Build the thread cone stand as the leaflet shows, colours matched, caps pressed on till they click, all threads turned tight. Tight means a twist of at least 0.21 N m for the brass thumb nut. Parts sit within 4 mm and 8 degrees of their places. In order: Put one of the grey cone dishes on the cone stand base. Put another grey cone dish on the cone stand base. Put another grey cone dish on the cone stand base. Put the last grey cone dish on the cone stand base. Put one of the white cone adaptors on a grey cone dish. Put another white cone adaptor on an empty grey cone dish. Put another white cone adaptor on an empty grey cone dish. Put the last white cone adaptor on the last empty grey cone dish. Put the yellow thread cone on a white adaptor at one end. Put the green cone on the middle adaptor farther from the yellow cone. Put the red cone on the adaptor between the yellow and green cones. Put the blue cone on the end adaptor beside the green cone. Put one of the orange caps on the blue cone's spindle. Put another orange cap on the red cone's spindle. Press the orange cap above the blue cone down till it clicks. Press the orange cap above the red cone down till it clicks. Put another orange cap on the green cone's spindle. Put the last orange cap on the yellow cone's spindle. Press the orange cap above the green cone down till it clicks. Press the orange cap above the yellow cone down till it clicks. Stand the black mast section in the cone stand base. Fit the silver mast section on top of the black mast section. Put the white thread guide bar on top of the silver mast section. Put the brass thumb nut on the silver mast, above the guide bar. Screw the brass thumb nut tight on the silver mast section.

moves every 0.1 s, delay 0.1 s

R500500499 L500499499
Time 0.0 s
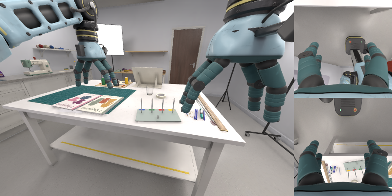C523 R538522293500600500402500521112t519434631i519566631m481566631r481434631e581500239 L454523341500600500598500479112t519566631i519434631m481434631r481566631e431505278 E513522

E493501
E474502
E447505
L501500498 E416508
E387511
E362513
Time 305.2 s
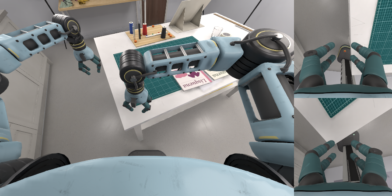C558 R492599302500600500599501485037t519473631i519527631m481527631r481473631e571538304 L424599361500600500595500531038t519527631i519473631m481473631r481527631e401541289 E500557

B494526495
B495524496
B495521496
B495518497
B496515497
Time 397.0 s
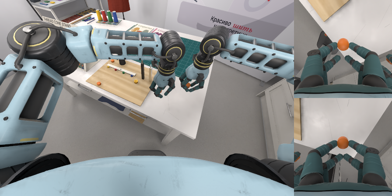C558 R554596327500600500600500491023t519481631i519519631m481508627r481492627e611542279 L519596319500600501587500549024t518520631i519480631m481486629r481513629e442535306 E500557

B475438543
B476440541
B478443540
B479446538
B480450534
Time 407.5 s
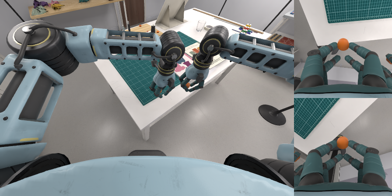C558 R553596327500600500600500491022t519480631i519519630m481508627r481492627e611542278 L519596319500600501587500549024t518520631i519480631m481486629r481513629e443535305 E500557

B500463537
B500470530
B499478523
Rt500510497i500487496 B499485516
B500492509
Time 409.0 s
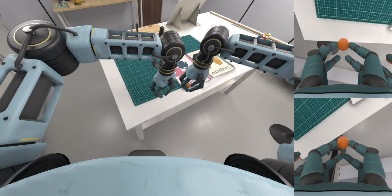C558 R554596326500600500600500491022t519481631i519519631m481508627r481492627e613542279 L519596319500600501587500549024t518520631i519480631m481486629r481513629e444535303 E500557

B510468508
B510465508
B511462509
B512459510
B513456511
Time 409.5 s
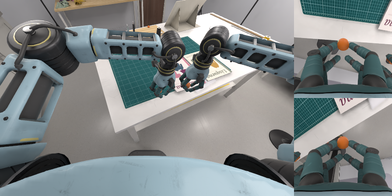C558 R554596327500600500600500491022t519481631i519519631m481508627r481492627e612542279 L519596319500600501587500549024t518520631i519480631m481486629r481513629e443535303 E500557

B514454512
B515451512
B515449513
B516447513
B517445514
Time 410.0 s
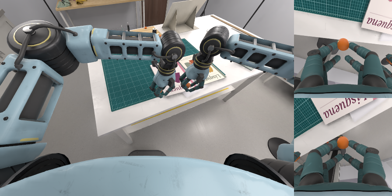C558 R554596327500600500600500491022t519481631i519519631m481508627r481492627e611542278 L519596319500600501587500549024t518520631i519480631m481486629r481513629e442535303 E500557

B518443514
B518441515
B518439515
B519437516
B519436516
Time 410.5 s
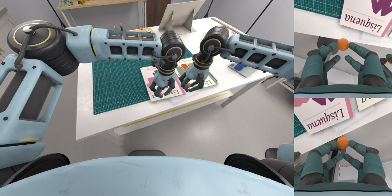C558 R554596327500600500600500491022t519481631i519519631m481508627r481492627e611542278 L519596319500600501587500549024t518520631i519480631m481486629r481513629e442535303 E500557

B520435516
B520435516
B520434517
B520433517
B521431517
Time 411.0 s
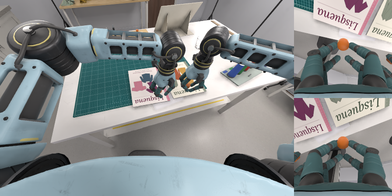C558 R554596327500600500600500491022t519481631i519519631m481508627r481492627e611542278 L519596319500600501587500549024t518520631i519480631m481486629r481513629e442535303 E500557

B521431517
B521431517
B521431517
B521431517
B521432517
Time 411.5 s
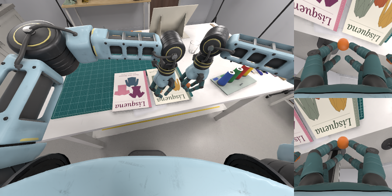C558 R553596327500600500600500491022t519481631i519519631m481508627r481492627e610542278 L519596319500600501587500549024t518520631i519480631m481486629r481513629e441535303 E500557

B521432517
B521432517
B520433517
B520434517
B520435516
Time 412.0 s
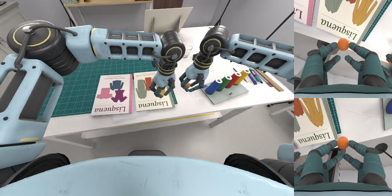C558 R553596326500600500600500491022t519481631i519519631m481508627r481492627e613542280 L519596319500600501587500549024t518520631i519480631m481486629r481513629e444535304 E500557

B520436516
B519438515
B518439515
B518441515
B517442515
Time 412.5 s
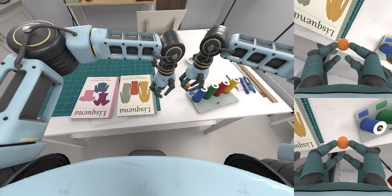C558 R553596326500600500600500491022t519481631i519519631m481508627r481492627e613542280 L519596319500600501587500549024t518520631i519480631m481486629r481513629e444535304 E500557

B517444514
B516447513
B516449512
B515451512
B514453512
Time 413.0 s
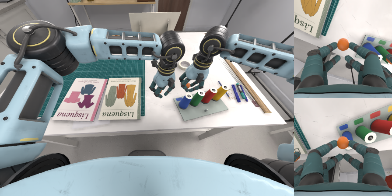C558 R553596326500600500600500491022t519481631i519519631m481508627r481492627e611542278 L519596319500600501587500549024t518520631i519480631m481486629r481513629e442535303 E500557

B513456511
B512459510
B511462510
B510464509
B510467508
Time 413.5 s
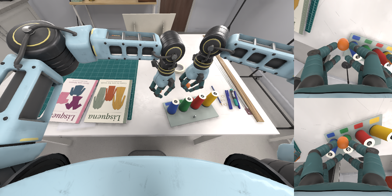C558 R553596326500600500600500491022t519481631i519519631m481508627r481492627e612542279 L519596319500600501587500549024t518520631i519480631m481486629r481513629e442535303 E500557

B509470507
B508474507
B507477506
B506480505
B505483504
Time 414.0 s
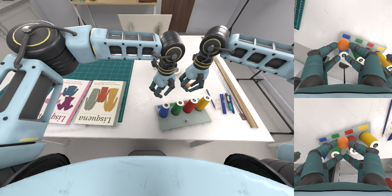C558 R553596326500600500600500491022t519481631i519519631m481508627r481492627e612542279 L519596319500600501587500549024t518520631i519480631m481486629r481513629e443535303 E500557

B504486504
B503490503
B502493502
hold
hold
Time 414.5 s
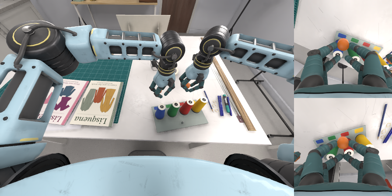C558 R553596326500600500600500491022t519481631i519519631m481508627r481492627e613542279 L519596319500600501587500549024t518520631i519480631m481486629r481513629e444535303 E500557

hold
R501499487 L501499488
R505500475500501500500 L504500476500501500500
R508502459500502500500 L507501461499502500500
R509504450500503500500 L509503452499503500500
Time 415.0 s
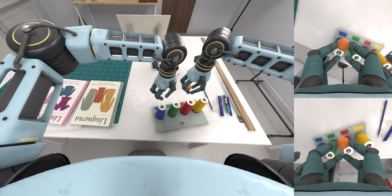C558 R555596322500600500600500490022t519481631i519519631m481508627r481492627e616542277 L520596315500600501588500548024t518520631i519480631m481486629r481513629e445534303 E500557

R507511458 L507510460
R504517472499502500500 L503516474
R501515488 L500514489t500495499i500508498m500502500r500499500
R499509496 L499508497i500507498m500501500r500501500
hold
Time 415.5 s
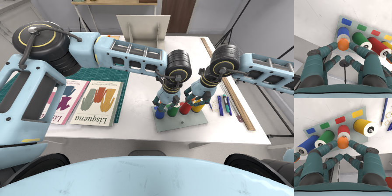C558 R557601309500600500599500487022t519481631i519519631m481508627r481492627e621545269 L522601303500600500589500546024t518520631i519480631m481487629r481512629e446535304 E500557

Lt500496499m500499500
hold
hold
hold
hold
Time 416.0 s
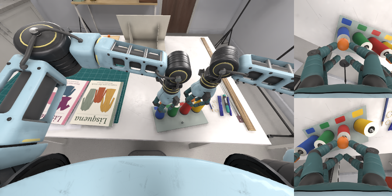C558 R557601309500600500599500487022t519481631i519519631m481508627r481492627e621545269 L522601303500600500589500546024t518520631i519480631m481486629r481513629e447535304 E500557

R500500500 L499500500
hold
hold
R499499499
hold
hold
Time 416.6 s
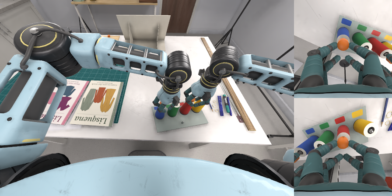C558 R557602309500600500599500487022t519481631i519519631m481508627r481492627e621545269 L523601303500600500589500546024t518520631i519480631m481486629r481513629e447535304 E500557

R500504498 L499505499
R500509498501499501500 L500510498501501500500
R500512498 L500514498
R500512498t500507498i500490497 L500512498t500497499i500505498
Rt500502499i500497499 L499508499t500499500i500502500
Rt500499500i500501500m500501500r500499500 L499504499t500501500i500499500m500499500r500501500
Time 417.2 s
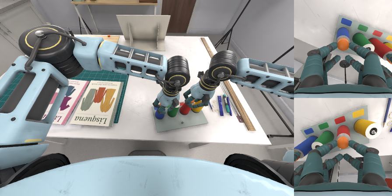C558 R557605309499600500599501488023t519481631i519519631m481508627r481492627e622547268 L523605303499600500589500545024t518520631i519480631m481486629r481513629e447537304 E500557

Rt500497500i500503500m500503500r500497500 Lt500503500i500497500m500496500r500504500
R499500499t500495500i500504500m500505501r500495501 Lt500504500i500496500m500495500r500505500
hold
Rt500498500i500501500m500508502r500492502 Lt500501500m500495501r500505501
Ri500501500m500510502r500490502 Lm500495501r500505501
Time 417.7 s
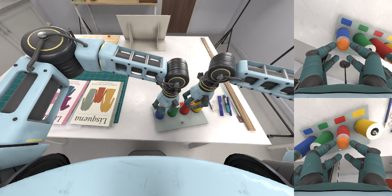C558 R557606309499600500599501488032t519476631i519524631m481512628r481489627e622547268 L523606303500600501589500545032t518524631i519476631m481482629r481518629e448537304 E500557

R499498499m500510503r500490503 L499498499m500495501r500505501
R499494499m500507502r500492502 L499494499r500504501
R499490499t500505500i500495500m500499502r500501502 L499490499t500495500i500506500m500503501r500498501
R499487499m500497501r500503501 L498488500
R499488499t500505500i500495500m500496500 L498489500t500495500
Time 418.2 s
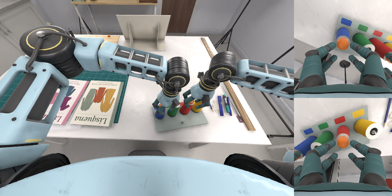C558 R557605309499600500599501488031t519476631i519524631m481522631r481478630e622547267 L523605303500600500589500545030t518523631i519476631m481477631r481523631e448537304 E500557

R499491499500500499500t500505500i500495500m500495500r500505500 Lt500495500i500506499m500505500r500496500
Rt500505500i500495500m500495500r500505500 L499496499t500495500i500506500m500505500r500495500
Rt500505500i500495500m500495500r500505500 Lt500495500i500506500m500505500
Rt500505500i500495500m500495500r500505500 Lt500495500i500505500m500505500r500496500
Rt500505500i500495500m500495500r500505500 Lt500495500i500505500m500505500r500495500
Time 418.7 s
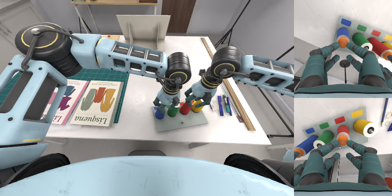C558 R558602309500600500599500488015t519485631i519516631m481515631r481485631e622546268 L523602303500600501589500545013t518515631i519485631m481484631r481516631e447536304 E500557

Rt500505500i500495500m500495500r500505500 Lt500495500i500505500m500505500
Rt500505500i500495500m500495500r500505500 Lt500495500i500505500m500505500r500495500
Rt500505500i500495500m500495500r500505500 Lt500495500i500505500m500505500r500495500
Rt500505500i500495500m500495500r500505500 Lt500495500i500505500m500505500r500495500
Ri500495500m500496500r500504500 Lm500505500r500495500
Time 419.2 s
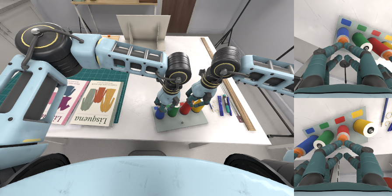C558 R557602309500600500599500488001t519492631i519509631m481508631r481492631e622546268 L523602303500600501589500545000t518507631i519492631m481491631r481510631e447536304 E500557

Rt500503499i500495498m500494498r500505498 Lr500495500
Rt500504498i500494497m500493497r500507497 Lt500495498i500507497m500506498r500495498
Ri500494497
Lt500496498m500505498r500496498
Lt500496498i500507497m500505497
Li500508497r500495498
Rr500506498 L499499498i500507497m500505497
Rm500495498
Rt500503499i500495498
Rr500505498 Lm500505498
Lt500497498i500506497
Rm500495497r500505497
Rt500502498 Lr500496498
R499501499 L499501499
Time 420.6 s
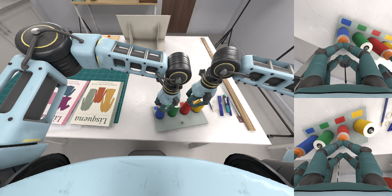C558 R557602309500600500599500488000t519494631i519507631m481506631r481494631e622546268 L523602303500600501589500545000t518506631i519494631m481494631r481507631e447535304 E500557

R499504499i500496498r500504498 L499504499
R499507499 L499507499
R499508499t500503499m500496498 L499508499t500497499i500505498
R499509499 L499511499t500489494i500517491m500517491r500484491
R499510500t500511495i500484492m500483491r500517491 L499512500t500480489i500529481m500528481r500472482
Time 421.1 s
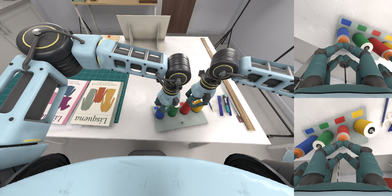C558 R558603310500600501599500488000t519494630i519507630m481506631r481494631e622546268 L523603303500600501589500545000t518506631i519494631m481494631r481507631e448536305 E500557

R499511500t500518490i500472483m500472482r500528482 L500512500t500477486i500534476m500533476r500467477
R499512500t500522487i500467477m500467476r500533476 L500512501498500499500r500468477
R499512500 L501513501
R499512500
L501514501t500477487
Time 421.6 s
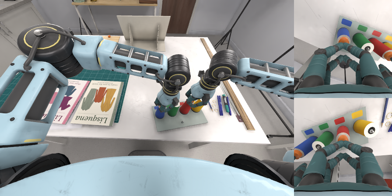C558 R558604310501600503599500488000t519496629i519506629m481505630r481495630e623547270 L523603304499600502589500546000t518505630i519495630m481496630r481505630e448536306 E500557

Ri500467478m500467476r500533476 Li500534477
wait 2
R499498501 L500496502
R501484500497500501500i500468479m500468477r500532477 L497479505497498499500i500533477r500469478
R507472493497501501500t499511494i500478488m500478486r500521486 L483468517498488499500t500487492i500522486m500521486r500479486
R513465483497502501500t499492500i500501498m500502497r500498497 L465463528499475500500t500507499i500499497m500497497r500502497
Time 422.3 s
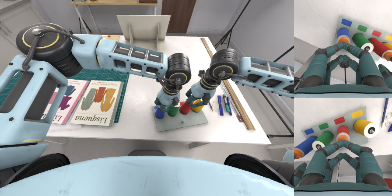C558 R558602309500600501599500488000t519496629i519506630m481505630r481495630e622546268 L522601304499600501589500546000t518504630i519495631m481496630r481505630e447535304 E500557

R516470475t500483502i500519501m500519501r500480501 L449468538499465500500t500519501i500481500m500480501r500519501
R515479476497502500500t500482502i500521502m500521501r500479501 L442474545499459500500t500520501i500478501m500478501r500520501
R511489485t500484502i500518502 L439478550499456501500m500482502r500517502
L439480553499455501500
Rt500496500 L438480553499455501500
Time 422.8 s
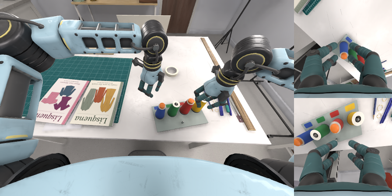C558 R564591302499600498599501485032t519476631i519524631m481524631r481476631e626545259 L502588322500600499552501585033t518525631i519475631m481476631r481524631e426530301 E500557

L438480552499456501500i500499500
L438480551500456501500
L438480551500456502500
L438480551500455502500
L440481549500457501500
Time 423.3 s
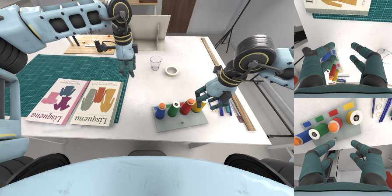C558 R564591302499600497599500485037t518474631i519526631m481526631r481474631e626545258 L479580341501600497497503600036t518526631i519473631m481474631r481526631e417529297 E500557

L449483542501463501500
L460487532501472501500
L475492519501482501500
R500500498
L496498502
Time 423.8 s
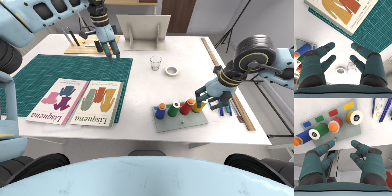C558 R564591301499600497599500485037t518474631i519526631m481526631r481474631e626545258 L459574358501600497450503587036t518526631i519473631m481474631r481526631e416528296 E500557

hold
hold
hold
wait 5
B499503499
B497506497
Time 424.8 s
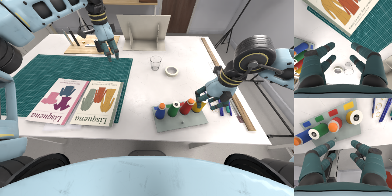C558 R564591301499600497599500485037t518474631i519526631m481526631r481474631e626545258 L458573359501600498448502585036t518526631i519473631m481474631r481526631e416528296 E500557

R499499498 B495510496
L498499498500500500500 B494513495
L498499498 B493517493
B491520492
B489523491
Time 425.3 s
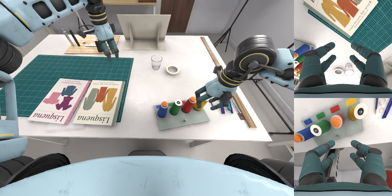C558 R564591301499600497599500485037t518474631i519526631m481526631r481474631e626545258 L458573359501600498448502585036t518526631i519473631m481474631r481526631e416528296 E500557

B488526490
B487530488
B486533486
B484536485
B483538485
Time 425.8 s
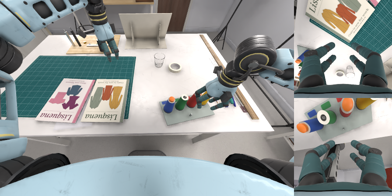C558 R564591301499600497599500485037t518474631i519526631m481526631r481474631e626545258 L458573359500600498448502585036t518526631i519473631m481474631r481526631e416528296 E500557

L499500498 B482541484
B481544482
B479547481
B478550480
B477552479
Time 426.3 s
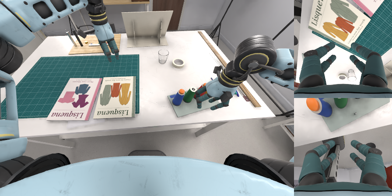C558 R564591301499600497599500485037t518474631i519526631m481526631r481474631e623545255 L458573359500600498448502585036t518526631i519473631m481474631r481526631e414528295 E500557

B476554478
B475556478
B475559477
B474561476
B473562475
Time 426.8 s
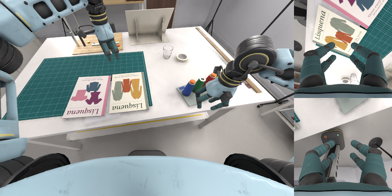C558 R564591301499600497599500485037t518474631i519526631m481526631r481474631e626545258 L458573359500600498448502585036t518526631i519473631m481474631r481526631e416528296 E500557

B472564474
B472565473
B472567473
B471568473
B470569473
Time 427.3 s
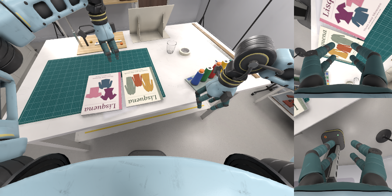C558 R565591301499600497599500485037t518474631i519526631m481526631r481474631e626545258 L458573359500600498448502585036t518526631i519473631m481474631r481526631e416528297 E500557

B470570472
B470571472
B470571471
B469571471
B469571471
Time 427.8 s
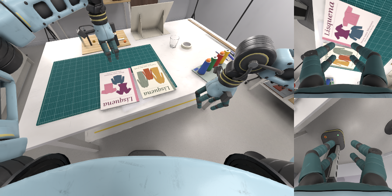C558 R565591301499600497599500485037t518474631i519526631m481526631r481474631e626545258 L458573359501600498448502585036t518526631i519473631m481474631r481526631e416528296 E500557

B469572472
B470572472
B470571471
B470571471
B470570472
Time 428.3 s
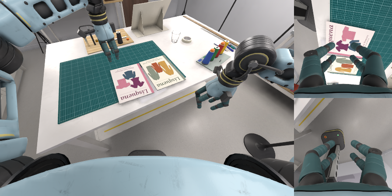C558 R565591301499600497599500485037t518474631i519526631m481526631r481474631e626545258 L458573359501600498448502585036t518526631i519473631m481474631r481526631e417528297 E500557

B470570472
B470568472
B471567473
B472566474
B472565474
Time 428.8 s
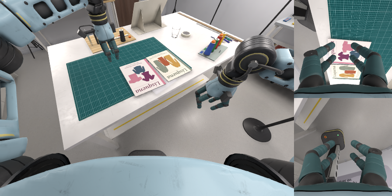C558 R565591301499600497599500485037t518474631i519526631m481526631r481474631e626545258 L458573359501600498448502585036t518526631i519473631m481474631r481526631e417528297 E500557

B472563475
B473561475
B474560476
B475558477
B476556478
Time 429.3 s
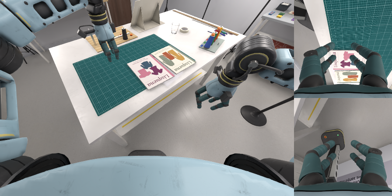C558 R565591301499600497599500485037t518474631i519526631m481526631r481474631e623545256 L458573359501600498448502585036t518526631i519473631m481474631r481526631e414528296 E500557

B477553479
B478551479
B479548480
B480546481
B481543483
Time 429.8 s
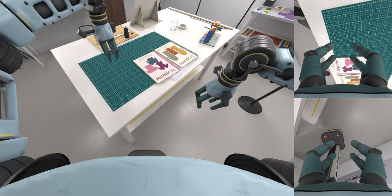C558 R565591301499600497599500485037t518474631i519526631m481526631r481474631e626545258 L458574359501600498448502585036t518526631i519473631m481474631r481526631e417528296 E500557

B482540484
B484537485
B485534486
B486531488
B487528489
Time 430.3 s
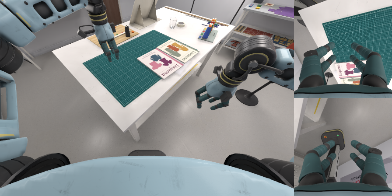C558 R565591301499600497599500485037t518474631i519526631m481526631r481474631e626545258 L458574359501600498448502585036t518526631i519473631m481474631r481526631e417528297 E500557

B489525490
B490522491
B492518493
B493515494
B495512495
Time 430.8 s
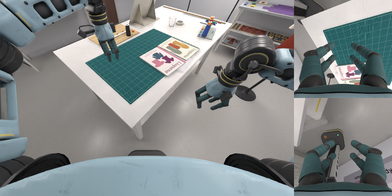C558 R565591301499600497599500485037t518474631i519526631m481526631r481474631e627545258 L459574359501600498448502585036t518526631i519473631m481474631r481526631e417528297 E500557

B496509496
hold
B499502499
B500502499
B501505499
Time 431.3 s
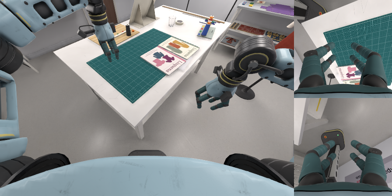C558 R565591301499600497599500485037t518474631i519526631m481526631r481474631e627545258 L459574359501600498448502585036t518526631i519473631m481474631r481526631e417528296 E500557

B502509498
B502513496
B503516495
B503519494
B504522493
